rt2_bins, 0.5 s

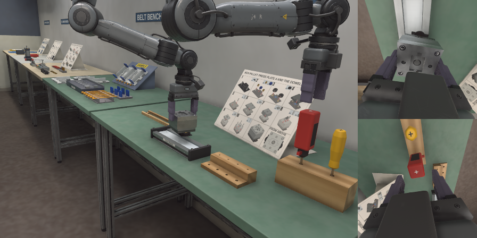R 403 -389 267, 0 0 -100, -100 -9 0, 64. L 289 30 119, 0 0 -100, 98 -17 0, 80. Base. Camera -308 -766 408, 56 77 -29, 81 -58 4

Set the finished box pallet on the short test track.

0 128 128 128 128 128 128 81 117 131 120 128 128 161 65 128 128 128
